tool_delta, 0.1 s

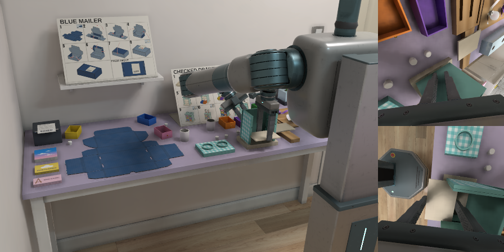R 348 693 1538, 0 100 0, -32 0 95, 83. L 307 698 1645, 59 74 -33, 80 -53 27, 20. Base. Camera 762, 1 39 92, 100 -1 0

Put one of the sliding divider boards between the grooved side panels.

R500521501499500500490 L500500500500500500500 B500500500
